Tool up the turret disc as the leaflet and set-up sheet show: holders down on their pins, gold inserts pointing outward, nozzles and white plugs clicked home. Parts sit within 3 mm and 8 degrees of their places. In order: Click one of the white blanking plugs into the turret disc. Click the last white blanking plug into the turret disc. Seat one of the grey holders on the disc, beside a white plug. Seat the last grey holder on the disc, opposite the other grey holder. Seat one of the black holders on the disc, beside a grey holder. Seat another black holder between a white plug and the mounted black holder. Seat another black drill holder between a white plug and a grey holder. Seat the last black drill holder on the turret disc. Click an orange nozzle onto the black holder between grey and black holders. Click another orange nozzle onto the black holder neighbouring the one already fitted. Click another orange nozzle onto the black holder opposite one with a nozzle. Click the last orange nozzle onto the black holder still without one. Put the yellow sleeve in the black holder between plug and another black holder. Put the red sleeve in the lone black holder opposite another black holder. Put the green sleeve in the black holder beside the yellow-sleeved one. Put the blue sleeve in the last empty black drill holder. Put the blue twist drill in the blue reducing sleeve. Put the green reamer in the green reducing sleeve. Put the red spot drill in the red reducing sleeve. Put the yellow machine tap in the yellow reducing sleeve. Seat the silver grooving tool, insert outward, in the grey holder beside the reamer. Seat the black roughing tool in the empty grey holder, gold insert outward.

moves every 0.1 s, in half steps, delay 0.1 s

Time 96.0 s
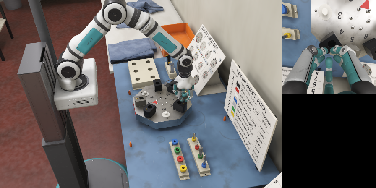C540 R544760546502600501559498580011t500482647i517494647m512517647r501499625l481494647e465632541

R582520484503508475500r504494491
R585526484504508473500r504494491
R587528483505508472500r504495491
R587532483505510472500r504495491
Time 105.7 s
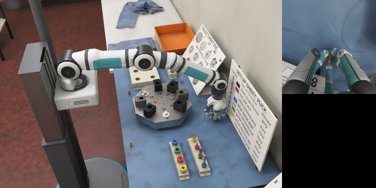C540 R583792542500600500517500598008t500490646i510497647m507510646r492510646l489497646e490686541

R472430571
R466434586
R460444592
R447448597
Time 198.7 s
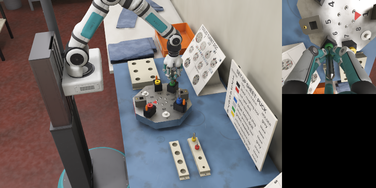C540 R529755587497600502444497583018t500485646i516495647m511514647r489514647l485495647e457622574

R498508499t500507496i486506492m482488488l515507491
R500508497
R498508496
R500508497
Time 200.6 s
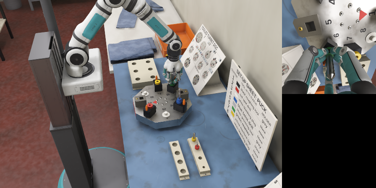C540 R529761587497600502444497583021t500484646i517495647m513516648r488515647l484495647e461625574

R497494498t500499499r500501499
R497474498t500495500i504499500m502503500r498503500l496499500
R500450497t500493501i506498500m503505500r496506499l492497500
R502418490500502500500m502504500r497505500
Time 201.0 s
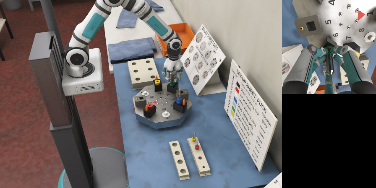C540 R529756587497600502444497583028t500479646i520494647m514518647r487518647l480494647e458623574

R506398477500504500500t500496501r498502500l496498500
R517406458500506500500
R528432439500508500500
R543470425500510500500r501500500
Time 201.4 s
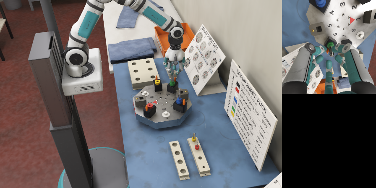C540 R533738579498600502447497585034t500476647i524493647m515520647r485520647l476492647e450618570

R551500413500512500500
R553516400497512500500
R550520386498514499500
R544522377498516499500
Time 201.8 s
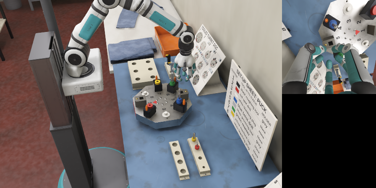C540 R545740558498600502456497590034t500475647i524493647m515520647r486520647l476492647e459623562

R539522371498516499500
R530524370497516498500
R521524368497516498500
R511524366498516499500
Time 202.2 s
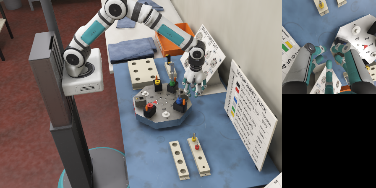C540 R552745530498600501467498594034t500475647i524493647m515520647r486520647l476492647e467632550

R502524367500516497500
R494520379498514496500
R490520393497514498500
R487532403498512499500
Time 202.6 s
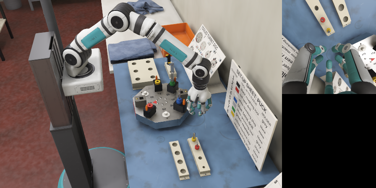C540 R552750503499600501478499597034t500475647i524493647m515520647r486520647l476492647e470639538

R486552412498512499500
R490584430498512499500
R496610451498512499500
R498620472498510499500
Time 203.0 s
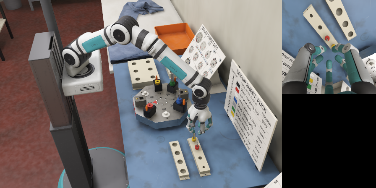C540 R551768487499600501487499599034t500475647i524493647m515520647r486520647l476492647e474652528

R499612487
R497586498498502499500
R496556502
R498526503
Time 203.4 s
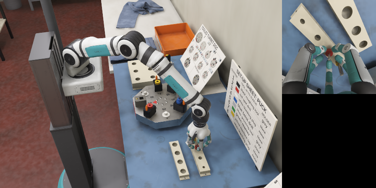C540 R551787485499600501489499599034t500475647i524493647m515520647r486520647l476492647e479664525

hold
hold
hold
hold
hold
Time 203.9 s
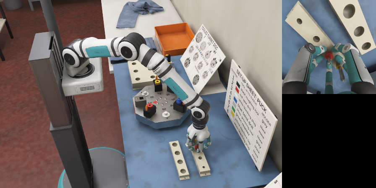C540 R551788486500600500489500599034t500475647i524493647m515520647r486520647l476492647e479665525

R498496503
hold
R498498503
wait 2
Rt500502500i498500500m498498500r501498500l502501500
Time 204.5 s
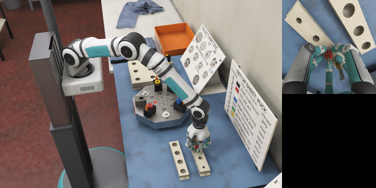C540 R551788486500600500489500599034t500475647i524493647m515520647r486520647l476492647e479665525

Rt500506500i495501500m497495500r503496500l505502500
Rm497495500r503496500
Rt500506500i495501500m496495500r503495500l505502500
Rt500506500i495502500m496495500r503495500l505502500
Rt500506500i495502500m496495500r503495500l505502500
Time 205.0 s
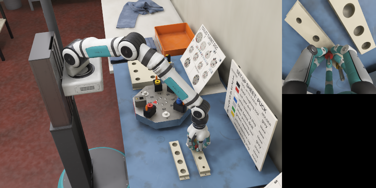C540 R551788486500600500489500599022t500482647i519494647m511515647r489516647l481494647e479665525

Rt500501499i495502500m499499499r500499499l503501500
R499498502t500503498i498501499m497496498r502497498l503501498
Rt500508496i492502495m493491494r506491494l509503495
Rt500512494i487504491m490486491r510486491l515505491
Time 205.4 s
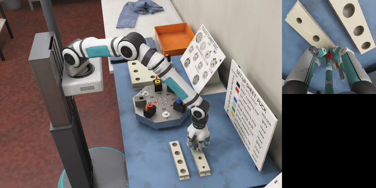C540 R551788486500600500489500599020t500483647i516495647m511515648r489515647l483495647e479665525

Rt500514492i483505489m488483488r512484489l518506489
R497494500i484505491
R497478500t500513493i485505491m488484489
R496460502r510484490l517505490
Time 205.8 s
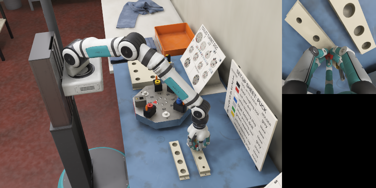C540 R551788486500600500489500599017t500484647i515495646m510514647r490515647l484495647e479664525

R491440509
R482424519
R461418539500504500500
R440424558500506500500
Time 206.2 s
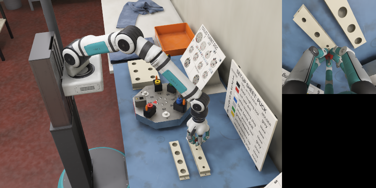C540 R548775488500600500490500599017t500484647i515495646m510513647r490514647l484495647e473650529

R427436573500506500500
R419448580500506500500
R417458584500506503500
R414464584500506503500
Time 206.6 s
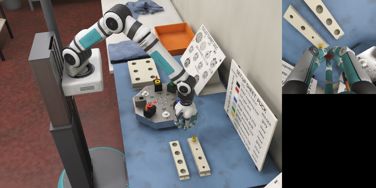C540 R532762504501600500494501600017t500484647i515495646m510513647r490514647l484495647e461630539

R413468586502506501500
R410468586502506501500
R412470587502508501500
R413474586502508501500
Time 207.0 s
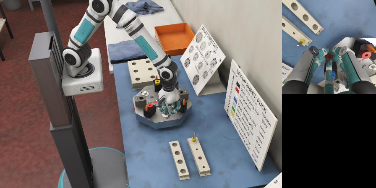C540 R513755522501600500499500600017t500484647i515495646m510513647r490514647l484495647e446617550

R421480579
R429486570502502501500
R447498551
R467508530
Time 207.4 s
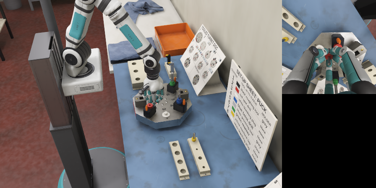C540 R497752538501600500503500600017t500484647i515495646m510513647r490514647l484495647e434610557

R485508511
R496502502
hold
hold
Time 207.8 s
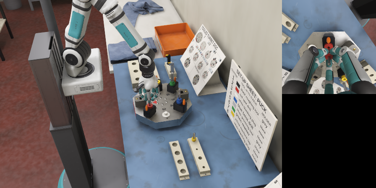C540 R494753541500600500503500600017t500484647i515495646m510513647r490514647l484495647e434610558

hold
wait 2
R498500496
hold
hold
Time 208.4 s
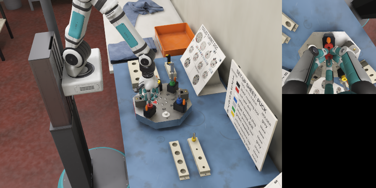C540 R494753541500600500503500600017t500484647i515495646m510513647r490514647l484495647e434610558

hold
R498500499501502498500
R498504496502502497500
R498506496502500497500
R497508498
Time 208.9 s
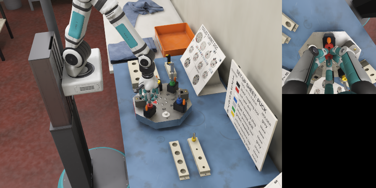C540 R494754540501600501503499600017t500484647i515495646m510513647r490514647l484495647e434611557

R498510499501500498500
R498510499
R498510499m487485489
R498510499
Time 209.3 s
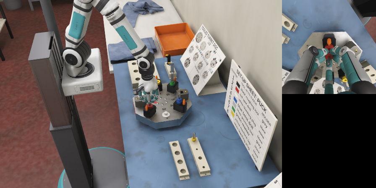C540 R494756540502600502503498600017t500484647i515495646m510513647r490514647l484495647e436611556

R498510499
R498510499
R498510499
R498510499
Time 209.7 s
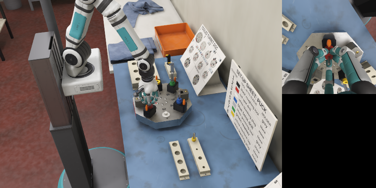C540 R494759540502600502503498600017t500484647i515495646m510514647r490514647l484495647e438612556

R498510499
R498508499
R498508499
R498510499
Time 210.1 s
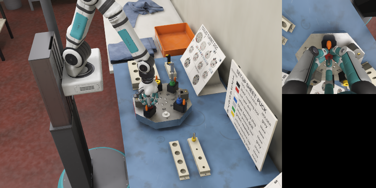C540 R494761540502600502503498600017t500484647i515495646m510514647r490514647l484495647e440613555

R498508499
R498498499
hold
hold
hold
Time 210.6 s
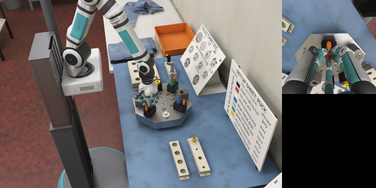C540 R494762540502600502503498600017t500484647i515495646m510514647r490514647l484495647e441613555

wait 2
Ri487505492m489486490r509485490l517506490
R498500499t500506497i493502497m494493496r504492496l508503496
Rt500499500i499500500m499500500r501500500l500500501
Ri501500500m500501500r500501500l499500500
Rm501501500r500501500
R498498499t500500499i501500499r500500499l500500499
R498494499t500499499i501499499m501501499r499501499l499499499
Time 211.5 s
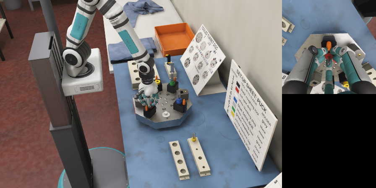C540 R494762540502600502503498600021t500482647i517495647m511515648r489516647l482494647e440613555

R498478499t500494499i505498499m503504499r497504499l495498499
R500458497t500491500i507497500m505506499r495506499l493497499
R503442495t500494500i506498501m504505500r497504500l495498500
R512440489m502502500
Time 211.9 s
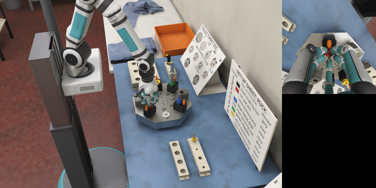C540 R494756540502600502503498600032t500476646i522493646m514519646r486520646l477492646e434610557

R530462475
R551492458
R575518442500500503500
R589532433r501499500
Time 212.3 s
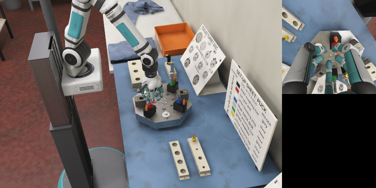C540 R503750534502600502503498600035t500475646i524492646m515520647r485521646l476492646e440613553

R595536427499500502500
R594536424497500500500
R594536424
R593536426
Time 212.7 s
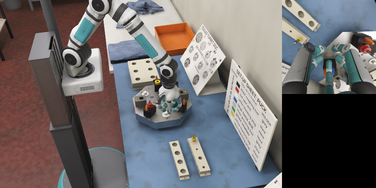C540 R524758518500600502503498600034t500475646i524492646m515520647r486520646l476492646e458626543

R592534428498500499500
R586536433
R568546448496500499500
R548562463
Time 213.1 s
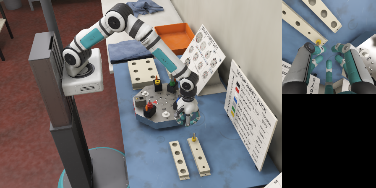C540 R544766503499600501503499600034t500475646i524492646m515520647r486520646l476492646e472643535

R527580480
R510590492500500497500
R500574500
R496550502
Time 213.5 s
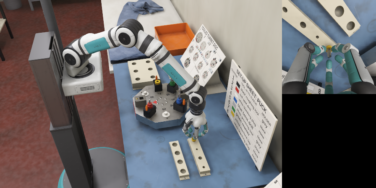C540 R549784499499600500503500600034t500475646i524492647m515520647r486520646l476492646e478657532

R496522502
R499504502
R499498502
hold
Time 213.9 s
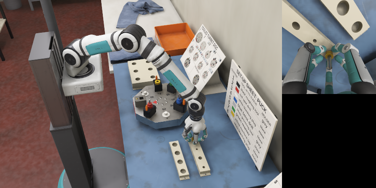C540 R549789499500600500503500600034t500475646i524492647m515520647r486520646l476492646e479659531

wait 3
R498496503
hold
hold
R497498500
hold
Rt500503500i497501500m498497500r502497500l503501500
Rt500505500i496502500m497496500r503496500l504502500
Ri495502500m497496500l504502500
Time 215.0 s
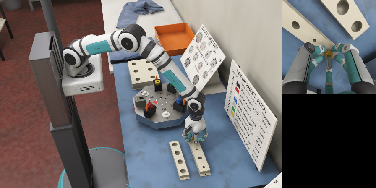C540 R549789499500600500503500600031t500476646i523492647m514519647r486519647l477492646e479658531

Rt500505500i495502500m497496500r503496500l504502500
Rt500505500i495502500m497496500r503496500l505501500
Rt500505500i495502500m497496500r503496500l505501500
Rt500501500i495502500m497496500r500499500l505501500
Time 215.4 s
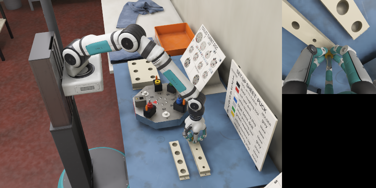C540 R549789499500600500503500600021t500482647i518494647m511515647r489515647l482494647e479658531

R497498500t500501499i498500499m499498499r501498499l501500499
Rt500506497i492502495m495493495r505493495l507502496
Rt500510495i487504492m492489492r509488492l513504492
Rt500513493i483506489m489486489r512485489l517506490
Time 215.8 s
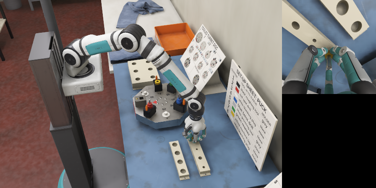C540 R549789499500600500503500600019t500482647i516495647m510514647r489514647l483494647e479658531

Rm490486490r511486490
hold
Ri484505491
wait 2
R499478502
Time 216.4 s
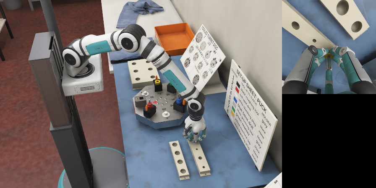C540 R549789499500600500503500600017t500483646i515495646m510513646r490514646l484494646e479658531

R498456503
R492436511
R481426523500498500500
R462422544
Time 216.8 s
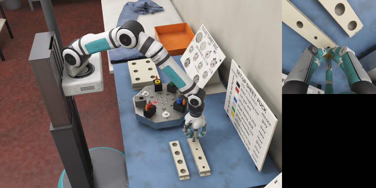C540 R548779501500600500503500600017t500483646i515495646m510513646r490514646l484494646e475649534

R444430563500496500500
R432444572500494500500
R429458577500492503500
R428468586500492503500
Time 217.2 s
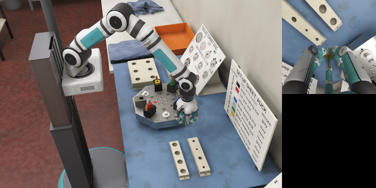C540 R536766514501600500499500600017t500483646i515495646m510513646r490514646l484494646e464632543

R428472596502492501500
R432472604502492501500
R438474610502492501500
R445476613502492501500
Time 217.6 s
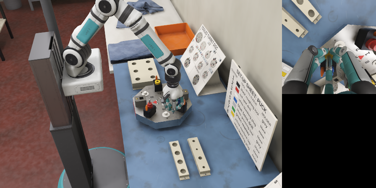C540 R521760535500600500493500600017t500483646i515495646m510513646r490514646l484494646e453620554

R453476616502492501500
R462474617502492501500
R471474619502492501500
R480478613502492501500
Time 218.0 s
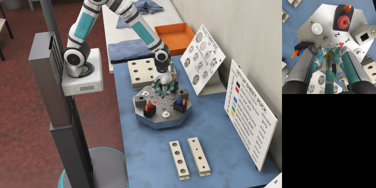C540 R511755560500600500487500599017t500483646i515495646m510513646r490514646l484494646e444614565

R486484607502494501500
R489488602502496501500
R491492596503496500500
R493502573
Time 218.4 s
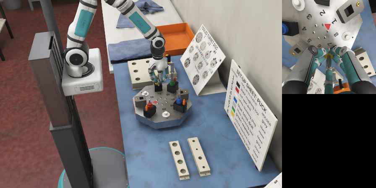C540 R508752584500600499483501599017t500483646i515495646m510513646r490514646l484495646e441613573

R493510544
R496508519
hold
hold
